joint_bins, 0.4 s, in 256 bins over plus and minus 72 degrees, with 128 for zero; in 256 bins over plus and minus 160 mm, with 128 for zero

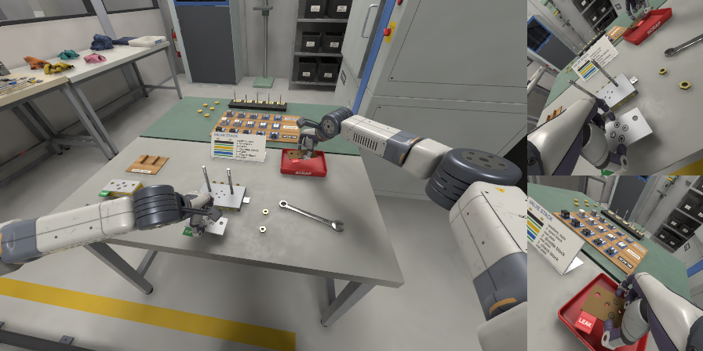R joints 84 31 -90 60 79 -47 32, 757 -182 62, -2 21 -98, 100 8 -1, 31, tips 18 15 113, 17 77 114, 6 45 63, -10 43 56, -22 42 51. L joints 65 54 -78 131 40 -78 67, 467 152 44, -1 0 -100, -98 18 1, 30, tips 18 -16 113, 18 -77 114, 6 -45 63, -10 -43 56, -22 -42 51. Torso joints 555. Base. Head -2 43. Camera 133 -4 532, 73 -3 -68, -4 -100 0

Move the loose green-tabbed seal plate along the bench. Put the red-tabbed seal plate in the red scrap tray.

125 124 130 118 131 130 120 40 128 128 128 128 128 128 128 128 128 128 128 128 128 128 128 128 128 128 128 128 128 128 39 128 128 128 128 128 128 128 128 128 128 128 128 128 128 128 128 128 128 128 128 128
